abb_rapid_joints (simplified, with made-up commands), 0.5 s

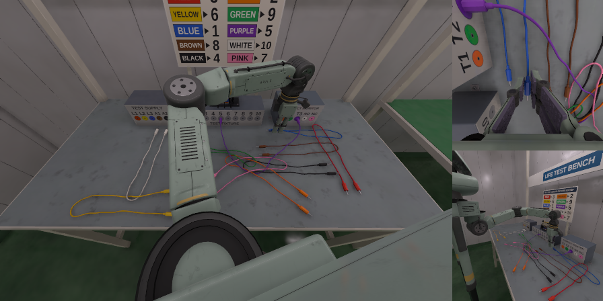R joints -1 103 91 89 -103 -89 -158, 622 -391 65, 0 0 -100, -94 35 0, 11. Torso joints 605. Base. Head -18 52. Camera 228 -23 528, 59 -19 -79, -31 -95 0
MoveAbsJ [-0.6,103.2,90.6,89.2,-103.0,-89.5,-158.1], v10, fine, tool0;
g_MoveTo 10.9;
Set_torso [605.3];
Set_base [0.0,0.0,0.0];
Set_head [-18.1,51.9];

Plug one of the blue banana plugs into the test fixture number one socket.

MoveAbsJ [-17.1,103.3,85.2,98.1,-103.5,-92.8,-125.8], v300, fine, tool0;
g_MoveTo 0.3;
Set_torso [603.9];
Set_base [0.1,0.0,0.0];
